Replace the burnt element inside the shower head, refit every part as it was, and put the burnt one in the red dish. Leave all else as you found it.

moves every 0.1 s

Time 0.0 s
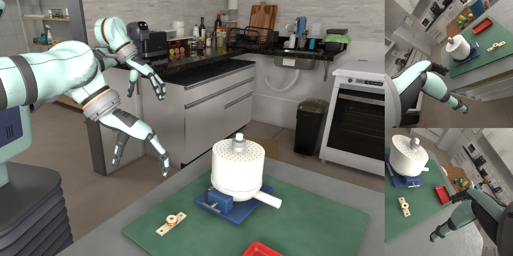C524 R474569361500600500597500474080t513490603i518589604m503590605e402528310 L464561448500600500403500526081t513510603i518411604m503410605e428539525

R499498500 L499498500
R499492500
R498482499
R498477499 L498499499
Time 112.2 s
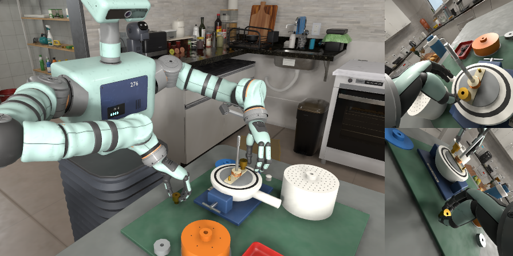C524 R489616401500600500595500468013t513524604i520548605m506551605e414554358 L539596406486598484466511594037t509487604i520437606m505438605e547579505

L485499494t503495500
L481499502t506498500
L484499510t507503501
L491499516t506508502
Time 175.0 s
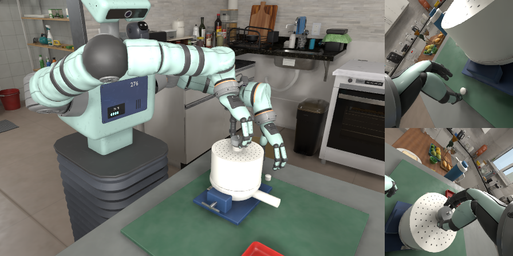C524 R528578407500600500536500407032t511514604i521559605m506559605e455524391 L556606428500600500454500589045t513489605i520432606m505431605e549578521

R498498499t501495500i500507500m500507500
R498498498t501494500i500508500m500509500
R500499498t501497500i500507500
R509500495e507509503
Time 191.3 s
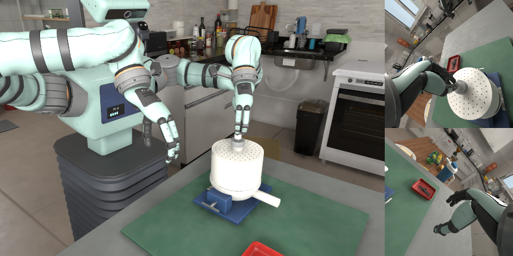C524 R484561363500600500564500423060t512503604i521575605m506576605e395523364 L528571408500600500501500600001t513467604i520452605m505454604e547560494

L500507501t499503501
L500509501t500502501
L500512502t501496499i500502499m500501500
L500513501t501495498i500503499
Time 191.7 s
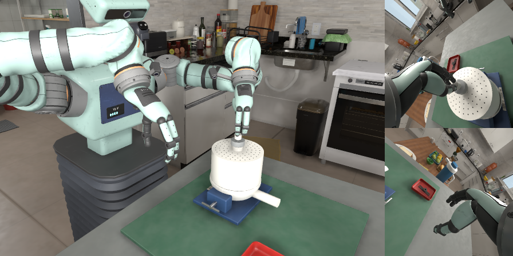C524 R483561363500600500564500423060t512503604i521575605m506576605e395523364 L529572408501600499501501600002t513467604i520452605m505453603e546562494

hold
L500512502
hold
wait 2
L498505501t500498500i499501500
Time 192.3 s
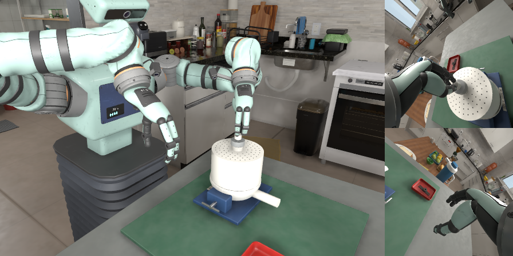C524 R483561363500600500564500423060t512503604i521575605m506576605e396523364 L529572407501600499501501600002t512467603i520453605m505454603e546562494

L496499501t500501500i500501500m500501500
L496497501i500499500m500499500
Lt500502500i500498500m500497500
Lt501502500i500497500m500496500
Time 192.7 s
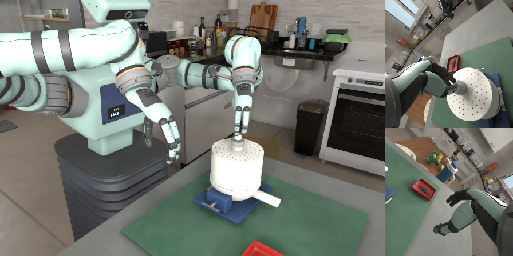C524 R484561363500600500564500423060t512503604i521575605m506576605e395523364 L528571407500600500501500600004t512469603i520452605m505453603e546561493

L498499502t501503500i500496500m500496500
L500502502t501506500i500494500m500495501
L500504501t500506501m500495502
L500505501t500505501i500496500m500495502
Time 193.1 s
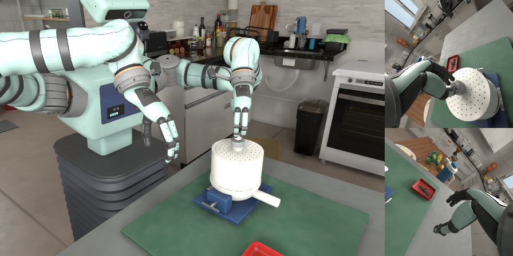C524 R484561363500600500564500423060t512503604i521575605m506576605e395523364 L528572407500600500501500600015t512474604i520446605m505447604e546562494

L500505501t500503501
L499503502
L499500502
hold
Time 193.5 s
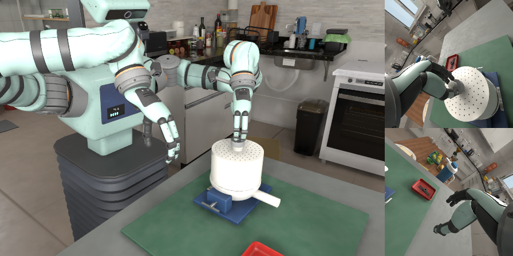C524 R484561363500600500564500423060t512503604i521575605m506576605e395523364 L528574408500600500501500600021t512477605i520444605m505444605e547563494

hold
Lt500496500i500501500m500502500
Lt500494500i500504500m500505500
Lt500494500
Lt500498500i500504500m500505500
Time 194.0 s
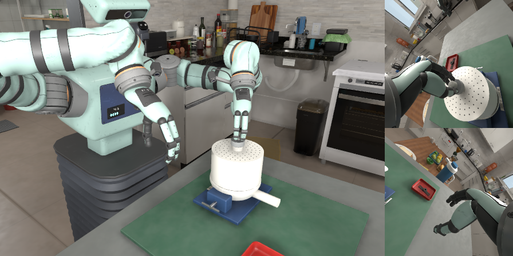C524 R484561363500600500564500423060t512503604i521575605m506576605e395523364 L528574408500600500501500600013t512474605i520448605m505448605e547563494

Lt500500499i500504500m501500500
Li500504500
Lt501494499i499500500m500502499
Lt501489497i499501499m499505498
Lt501488497i499502499
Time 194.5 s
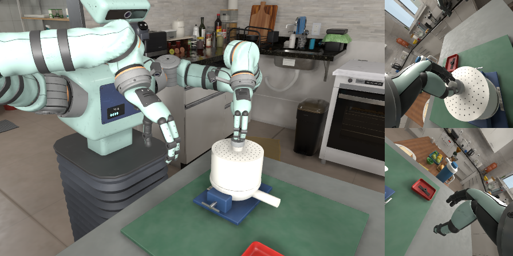C524 R484561363500600500564500423060t512503604i521575605m506576605e395523364 L528574408500600500501500600012t513473604i520449605m505449605e547563494

L500497501
L500496501m500505498
Li500504499
Lt501489497m500506498
Lt501488496i499505498
L499497501t500487496
Lm500506497
hold
Lt500490497i499503499m500505498
Lt500497499i500501499m500502499
L499498501t500501500i500499500m500499500
L499499501t500501500i500499500m500499500
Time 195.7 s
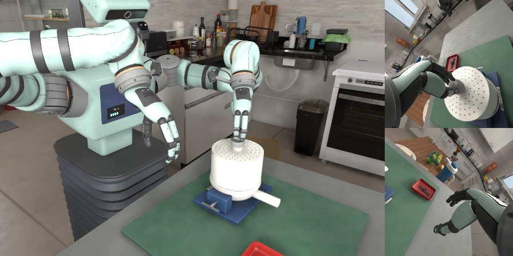C524 R484561363500600500564500423060t512503604i521575605m506576605e395523364 L528574408500600500501500600012t513473605i520449605m506448605e547563494

Lt500501500i500498500m500498500
Lt500502500i500497500m500497500
L500497501t500506500i500494500m500494500
L500486501t500511500i500489501m500490500
L500475503t500514500i500485501m500486500
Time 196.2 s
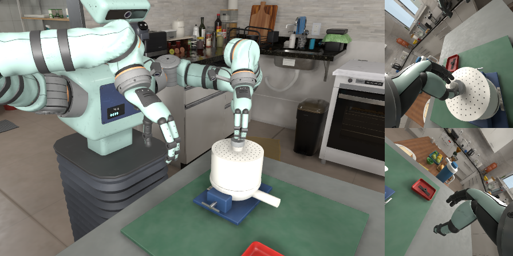C524 R484561363500600500564500423060t512503604i521575605m506576605e395523364 L528573407500600500501500600022t512478605i520443605m506443606e546561494

L504470510500497500500t500516500i500482501m500483500
L510471520500494500500t500517500i500482500m500483500
L517481532500490500500i500489499
L523492540500487500500e509497536
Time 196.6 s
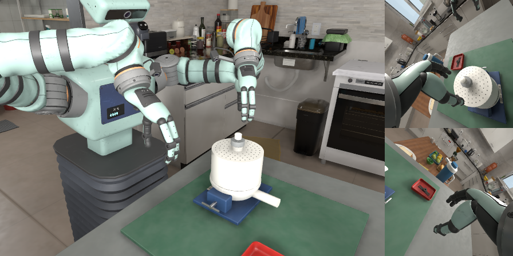C524 R483561363500600500564500423060t512503604i521575605m506576605e395523364 L532561415500600500492500600066t512499605i520420606m506422606e549553501

L525497544500486501500
L525498544500485500500
L525498543501486500500
L523497541501487500500
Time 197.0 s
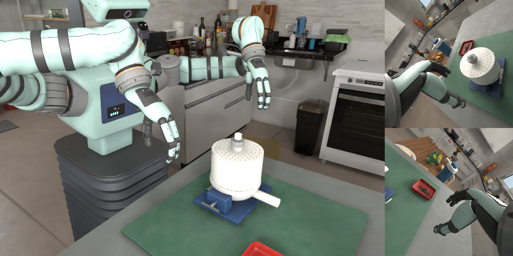C524 R484561363500600500564500423060t512503604i521575605m506576605e395523364 L544560434500600499470501595070t512502605i520419605m506420606e551551521

L517498532501489500500
L511498522501492500500e498499518
L506498511
hold
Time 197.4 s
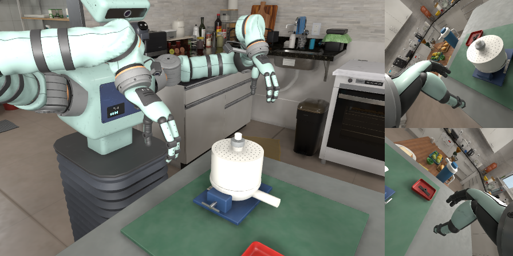C524 R484561363500600500564500423060t512503604i521575605m506576605e395522364 L550560445500600500459500591070t512502605i520419605m506420606e551550531

L499499501500500500500
hold
hold
hold
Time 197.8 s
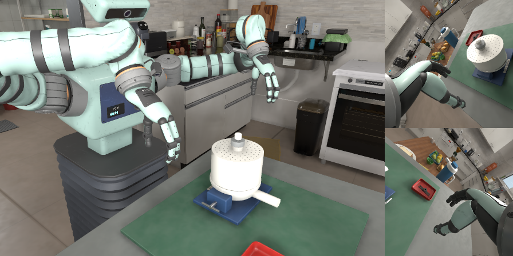C524 R484561363500600500564500423060t512503604i521575605m506576605e395523364 L550560445500600500459500591070t512502605i520419605m506420606e551550531

hold
hold
hold
hold
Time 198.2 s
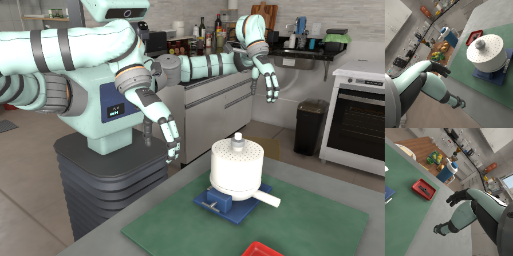C524 R484561363500600500564500423060t512503604i521575605m506576605e395523364 L550560445500600500459500591070t512502605i520419605m506420606e551550531

R499498501
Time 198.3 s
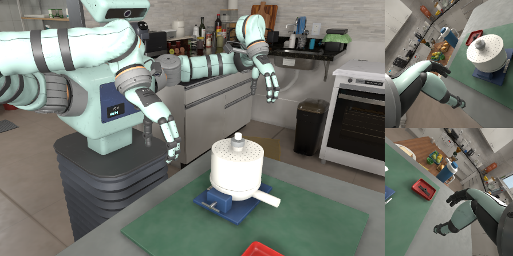C524 R484561363500600500564500423060t512503604i521575605m506576605e395523364 L550560445500600500459500591070t512502605i520419605m506420606e551550531

done
